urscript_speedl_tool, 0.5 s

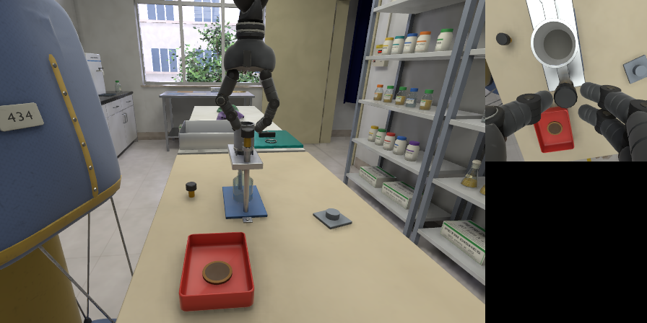R 15 121 600, 0 100 0, 99 0 -13, 32, tips 0 -28 176, 15 27 178, -15 27 178. Base. Camera 368, 1 34 94, 100 -2 0

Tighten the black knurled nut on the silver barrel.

speedl(in_tool([-0.001, 0.000, 0.014, -0.01, -0.01, 0.10]), a=5)
rq_move(215)
set_thumb([0.000, 0.001, 0.000])
set_index([0.000, -0.003, 0.000])
set_middle([0.000, -0.002, 0.000])
set_base([0.000, 0.000, 0.000])
